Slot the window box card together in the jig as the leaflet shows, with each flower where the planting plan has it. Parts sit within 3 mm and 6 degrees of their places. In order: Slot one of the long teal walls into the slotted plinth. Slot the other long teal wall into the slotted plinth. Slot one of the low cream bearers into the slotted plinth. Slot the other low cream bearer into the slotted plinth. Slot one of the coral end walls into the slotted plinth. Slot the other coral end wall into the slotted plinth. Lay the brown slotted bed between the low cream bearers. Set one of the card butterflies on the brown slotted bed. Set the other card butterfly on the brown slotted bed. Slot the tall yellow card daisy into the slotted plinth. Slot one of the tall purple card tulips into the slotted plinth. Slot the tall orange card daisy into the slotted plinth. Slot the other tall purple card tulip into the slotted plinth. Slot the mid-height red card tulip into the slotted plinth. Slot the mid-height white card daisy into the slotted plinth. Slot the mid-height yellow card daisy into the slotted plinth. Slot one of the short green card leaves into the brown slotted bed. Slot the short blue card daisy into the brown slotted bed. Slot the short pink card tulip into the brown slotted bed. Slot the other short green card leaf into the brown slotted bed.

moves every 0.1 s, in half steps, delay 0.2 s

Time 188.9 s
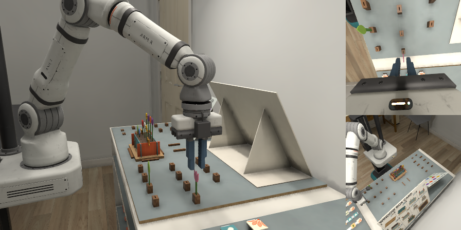C512 R512567397501600500596499530016e439466436

R500510502
hold
hold
R500498498500500500484
hold
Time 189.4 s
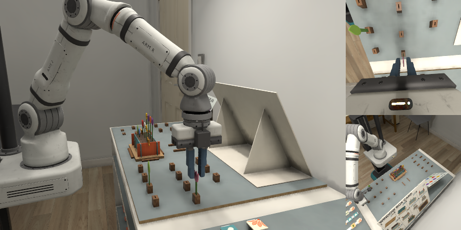C512 R512572398500600500596500530016e440468435

hold
hold
hold
hold
hold
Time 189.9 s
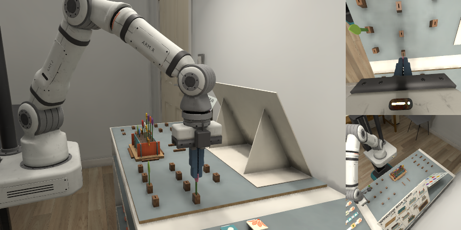C512 R512572397500600500596500530001e440468435

hold
R500484502
R500470502
R500464500
R498470502
R492476514
